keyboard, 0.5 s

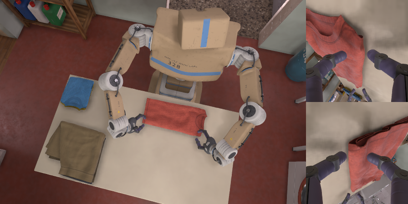R -52 1227 225, 56 77 31, 20 -50 84, 32, tips 0 -25 146, 0 24 147. L 272 1223 141, -35 77 53, -21 49 -85, 32, tips 0 25 146, 0 -24 146. Base. Camera 1263, 0 96 27, 100 0 0

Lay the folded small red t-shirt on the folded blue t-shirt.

R> a8 r44 w2 k10 j5 x1 L> d9 r44 s2 k11 e1 j1
